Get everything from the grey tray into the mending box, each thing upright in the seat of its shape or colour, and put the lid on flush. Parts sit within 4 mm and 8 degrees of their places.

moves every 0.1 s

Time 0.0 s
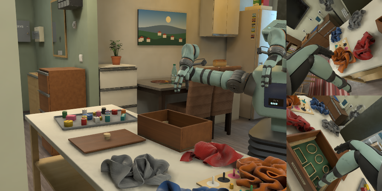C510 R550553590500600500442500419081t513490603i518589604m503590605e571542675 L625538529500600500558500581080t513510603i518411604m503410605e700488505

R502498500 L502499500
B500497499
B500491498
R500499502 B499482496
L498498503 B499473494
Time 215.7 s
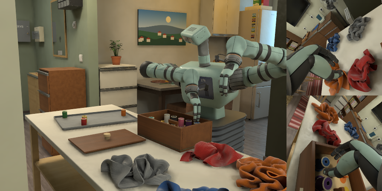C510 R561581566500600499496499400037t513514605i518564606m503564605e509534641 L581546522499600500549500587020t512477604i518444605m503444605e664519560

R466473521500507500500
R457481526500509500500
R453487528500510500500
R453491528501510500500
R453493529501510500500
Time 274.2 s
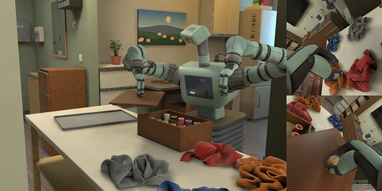C510 R501556570497600501513502401018t512523604i518553605m503554605e487527664 L581546522499600500549500587020t512477604i518444605m503444605e664519561

R530499507500481500500e502507495
R530499507500481500500e503507494
R530499507500481500500
R530501507500481500500
R530503507501482500500
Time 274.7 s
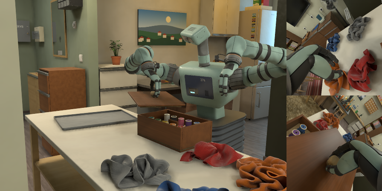C510 R517557573496600500548502412018t512523604i518553605m503554605e488531662 L581546522499600500549500587020t512477604i518444605m503444605e664519561

R530504507500482500500
R530506507500481500500
R529509507500482500500
R528512507500483500500
R525517507500484500500
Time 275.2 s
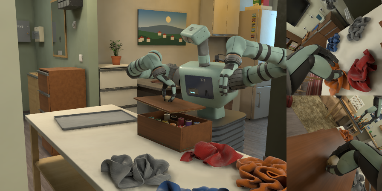C510 R533564576495600499574503433018t512523604i518553605m503554605e491536657 L581546522499600500549500587020t512477604i518444605m503444605e664519561

R519522505500488500500
R512520504500493500500
R506515503500496500500
R502509503
hold
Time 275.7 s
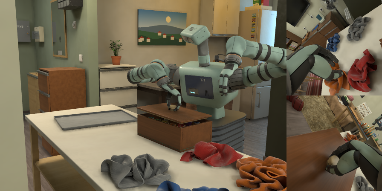C510 R538574576495600499581503441018t512523604i518553605m503554605e492544655 L581546522500600500549500587020t512477604i518444605m503444605e664519561

hold
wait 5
R500498501
hold
hold
hold
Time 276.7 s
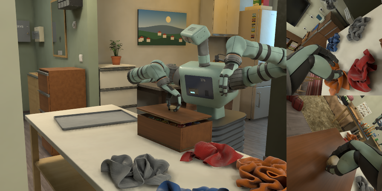C510 R538574576495600499581503441018t512523604i518553605m503554605e492544655 L581546522499600500549500587020t512477604i518444605m503444605e664519561

R500499503498501501500
R500501504497502501500
R499502503
R500502502
R501502502
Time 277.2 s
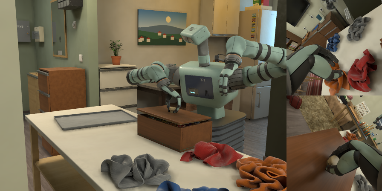C510 R537576577495600496580502440018t512523604i518553605m503554605e491546656 L581546522499600500549500587020t512477604i518444605m503444605e664519561

R502501502
R502499502
R503498502
R503498502
R502498502
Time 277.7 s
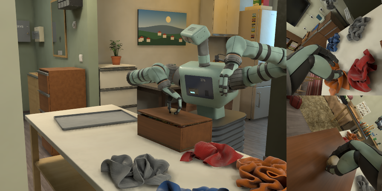C510 R539578577494600496580502440018t512523604i518553605m503554605e491547656 L581546522499600500549500587020t512477604i518444605m503444605e664519561

R501499502500500499500
R500499502
R500499501500500498500
R499500501500500498500
R499500502500500498500
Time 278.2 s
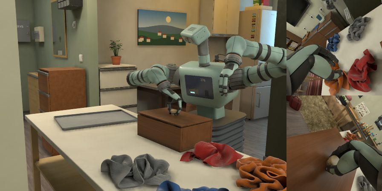C510 R539579577497600497580500440018t512523604i518553605m503554605e491548656 L581546522499600500549500587020t512477604i518444605m503444605e664519561

R499500502500500498500
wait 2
R500499502t501513496i500491497m501496498
Rt500504499i500497499m500499499
Rt500499500i500501500m500501500
Rt500498500i500501500m500501500
Rt500498500i500502500m500502500
Rt500498500i500502500m500502500
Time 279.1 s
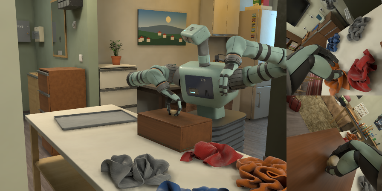C510 R538580577499600497580499440022t512521604i518555605m503556605e491549656 L581546522499600500549500587020t512477604i518444605m503444605e664519561

Rt500494500i500508500m500506500
R500499501t501487500i499514500m500510500
Rt501485500i499516499m500510500
Rt502487500i499513499
Rt501491499i500504499m501503500
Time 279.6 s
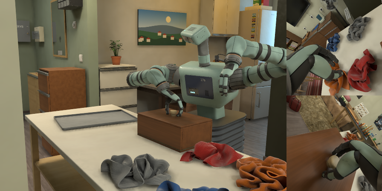C510 R538580577499600497580499440051t513506604i517573605m503567605e491549656 L581546522499600500549500587020t512477604i518444605m503444605e664519560

Ri501498500
R500498502t501498500i501495501
R500494502t500502501
R500487502t499506501
R500477501t499506500
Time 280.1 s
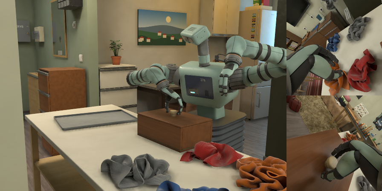C510 R538577577499600497580499440049t513507605i518568605m504568605e491548656 L581546522499600500549500587020t512477604i518444605m503444605e664519561

R501468503t500505500
R501463511t500505500i500496500m500498500
R502461519t500502500i499500500m500501500
R503465527i500501500m500501500
R503471532
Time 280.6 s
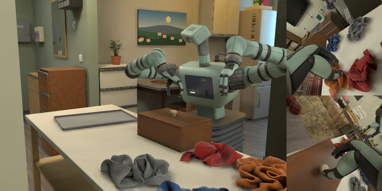C510 R539558585499600496580499440044t513511604i518568606m504568605e488537660 L581546522499600500549500587020t512477604i518444605m503444605e664519561

R502483527
R501493518
R501497509
hold
hold
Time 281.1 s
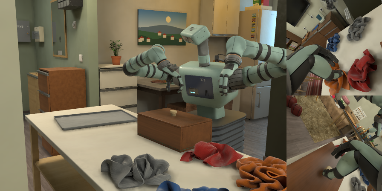C510 R540555591499600497580499440045t513511604i518568606m504568605e485534665 L581546522499600500549500587020t512477604i518444605m503444605e664519561

hold
hold
hold
hold
hold
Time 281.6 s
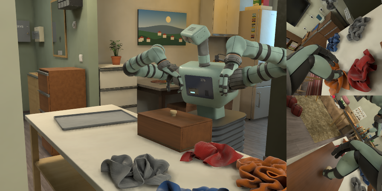C510 R540555592499600497580499440045t513511604i518568606m504568605e485534664 L581546522499600500549500587020t512477604i518444605m503444605e664519561

hold
hold
hold
hold
hold
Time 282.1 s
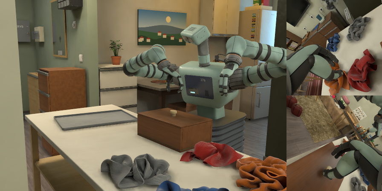C510 R540555591499600497580499440045t513511604i518568606m504568605e485534664 L581546522499600500549500587020t512477604i518444605m503444605e664519561

done
